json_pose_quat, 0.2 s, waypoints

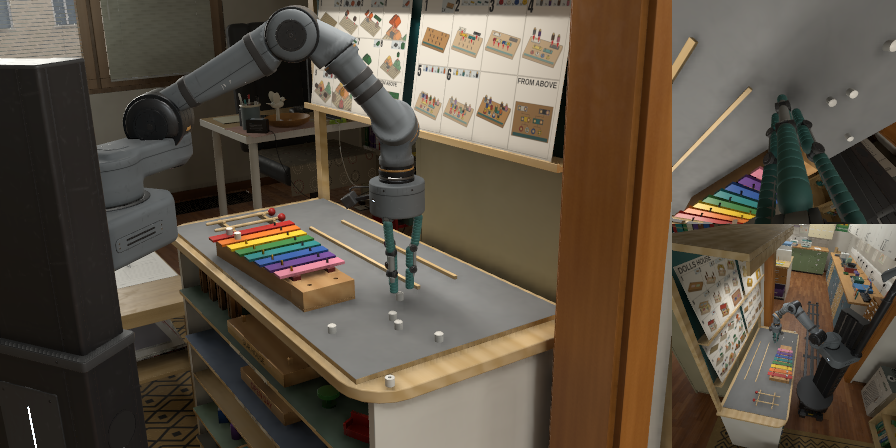R 375 -398 46, 0 0 -100, -57 -82 0, 25. Base. Camera -839 -883 586, 85 43 -31, 44 -90 -4
{"arm": {"position": [0.375, -0.398, 0.046], "rotation": [0.001, 0.954, -0.299, -0.001], "gripper": 0.025}, "base": [0.000, 0.000, 0.000]}

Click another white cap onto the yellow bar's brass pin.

{"arm": {"position": [0.376, -0.399, 0.045], "rotation": [0.001, 0.955, -0.295, 0.000]}}
